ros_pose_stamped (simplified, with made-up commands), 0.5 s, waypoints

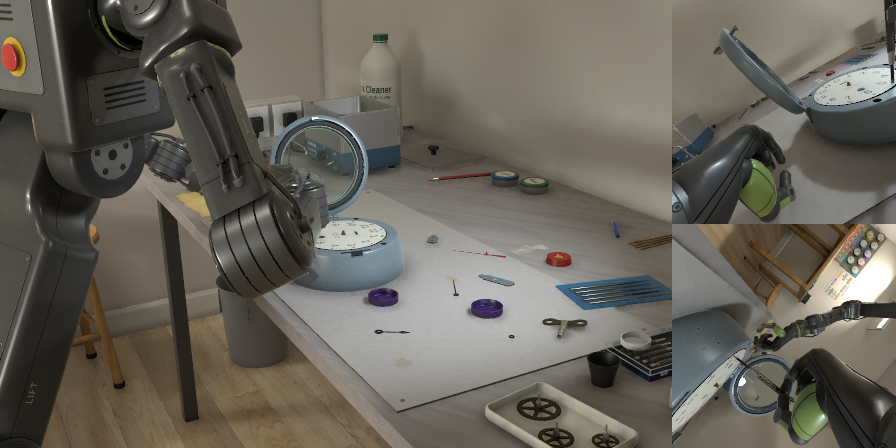R 366 -136 155, 98 17 -9, -17 98 -10, 0, tips 17 36 106, 19 52 107, 7 45 63, -10 43 56, -22 42 51. L 448 44 26, 16 -34 -93, -83 47 -31, 3, tips 17 -34 107, 18 -60 107, 6 -43 74, -10 -40 66, -21 -39 59. Base. Camera -638 -989 554, 74 59 -33, 61 -79 -4
right_pose: {position: {x: 0.3659, y: -0.1364, z: 0.1550}, orientation: {x: -0.100, y: 0.732, z: 0.021, w: 0.674}}
right_gripper: {position: 0.0000}
right_thumb: {thumb_x: 0.0169, thumb_y: 0.0359, thumb_z: 0.1064}
right_index: {index_x: 0.0191, index_y: 0.0522, index_z: 0.1074}
right_middle: {middle_x: 0.0067, middle_y: 0.0455, middle_z: 0.0626}
right_ring: {ring_x: -0.0102, ring_y: 0.0429, ring_z: 0.0562}
right_little: {little_x: -0.0219, little_y: 0.0419, little_z: 0.0512}
left_pose: {position: {x: 0.4476, y: 0.0443, z: 0.0262}, orientation: {x: 0.479, y: -0.857, z: 0.190, w: 0.015}}
left_gripper: {position: 0.0027}
left_thumb: {thumb_x: 0.0174, thumb_y: -0.0339, thumb_z: 0.1066}
left_index: {index_x: 0.0183, index_y: -0.0597, index_z: 0.1074}
left_middle: {middle_x: 0.0061, middle_y: -0.0434, middle_z: 0.0742}
left_ring: {ring_x: -0.0100, ring_y: -0.0402, ring_z: 0.0662}
left_little: {little_x: -0.0214, little_y: -0.0393, little_z: 0.0594}
base: {forward: 0.0000, left: 0.0000, turn_left: 0.000}

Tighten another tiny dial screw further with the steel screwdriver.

right_pose: {position: {x: 0.3668, y: -0.1382, z: 0.1509}, orientation: {x: -0.008, y: 0.741, z: -0.065, w: 0.669}}
right_thumb: {thumb_x: 0.0190, thumb_y: 0.0480, thumb_z: 0.1019}
right_index: {index_x: 0.0230, index_y: 0.0366, index_z: 0.0930}
right_ring: {ring_x: -0.0107, ring_y: 0.0425, ring_z: 0.0556}
right_little: {little_x: -0.0212, little_y: 0.0410, little_z: 0.0519}
left_pose: {position: {x: 0.4475, y: 0.0443, z: 0.0263}, orientation: {x: 0.479, y: -0.857, z: 0.190, w: 0.015}}
left_gripper: {position: 0.0029}
left_thumb: {thumb_x: 0.0173, thumb_y: -0.0337, thumb_z: 0.1067}
left_index: {index_x: 0.0182, index_y: -0.0598, index_z: 0.1075}
left_middle: {middle_x: 0.0060, middle_y: -0.0433, middle_z: 0.0734}
left_little: {little_x: -0.0211, little_y: -0.0393, little_z: 0.0595}
